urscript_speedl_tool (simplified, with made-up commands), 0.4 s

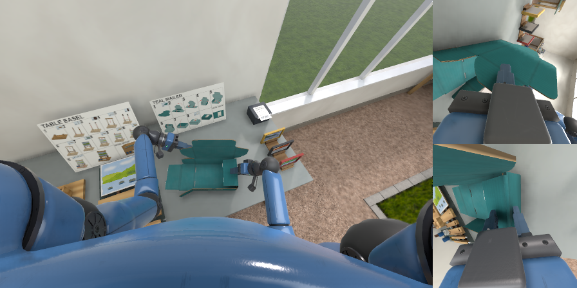R 100 807 306, -52 83 21, 85 52 9, 36. L -135 716 394, 86 51 -4, 51 -86 3, 0. Base. Camera 887, 0 86 50, 100 0 0

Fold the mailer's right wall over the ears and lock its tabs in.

right: speedl(in_tool([-0.008, -0.009, 0.010, -0.23, -0.06, 0.00]), a=5)
right: rq_move(141)
left: speedl(in_tool([-0.001, 0.000, 0.000, 0.00, 0.00, 0.00]), a=5)
left: rq_move(255)
set_base([0.000, 0.000, 0.000])
